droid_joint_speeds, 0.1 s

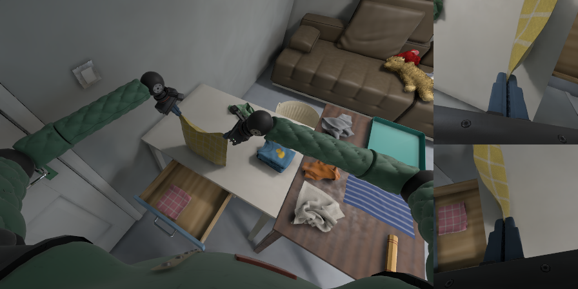R joints 45 39 -71 118 -134 58 10, 657 17 1046, 32 53 -79, 89 -45 6, 2. L joints 40 49 -50 105 62 -75 108, 773 257 1046, 23 -27 -94, -86 39 -32, 2. Torso joints 938. Base. Head 6 53. Camera 138 9 1688, 59 6 -81, 10 -100 0

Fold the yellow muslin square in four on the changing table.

[0.01, 0.01, 0.00, -0.15, 0.09, -0.10, -0.14, 1.00, 0.05, -0.14, -0.04, -0.19, -0.03, -0.02, -0.05, 0.96, 0.000, 0.000, 0.000, 0.00, 0.00, 0.00]
